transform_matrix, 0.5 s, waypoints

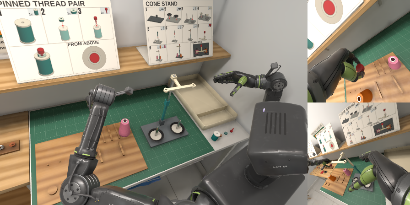R 358 -284 1183, 16 89 -42, 98 -18 0, 96, tips 15 -12 123, 21 106 124, 4 106 125, -13 107 122, -28 104 102. L 579 221 1049, 1 0 -100, -99 10 -1, 14, tips 15 -26 124, 15 -65 125, 7 -45 63, -10 -42 56, -22 -42 51. Base. Camera 43 415 1681, 53 -48 -70, -56 -81 14
right matrix: 0.073 0.984 0.160 0.358 0.413 -0.176 0.894 -0.284 0.908 0.001 -0.419 1.183; gripper: 0.096; thumb: 0.015 -0.012 0.123; index: 0.021 0.106 0.124; middle: 0.004 0.106 0.125; ring: -0.013 0.107 0.122; little: -0.028 0.104 0.102
left matrix: -0.102 -0.995 0.007 0.579 -0.995 0.102 0.005 0.221 -0.005 -0.007 -1.000 1.049; gripper: 0.014; thumb: 0.015 -0.026 0.124; index: 0.015 -0.065 0.125; middle: 0.007 -0.045 0.063; ring: -0.010 -0.042 0.056; little: -0.022 -0.042 0.051
base: 0.000 0.000 0.000

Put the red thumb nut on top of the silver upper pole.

right matrix: 0.073 0.984 0.160 0.358 0.412 -0.176 0.894 -0.284 0.908 0.001 -0.419 1.183
left matrix: -0.323 -0.946 0.008 0.553 -0.946 0.323 0.005 0.064 -0.007 -0.006 -1.000 1.146; gripper: 0.000; thumb: 0.016 -0.041 0.120; index: 0.017 -0.052 0.121; middle: 0.007 -0.044 0.063; little: -0.021 -0.042 0.051
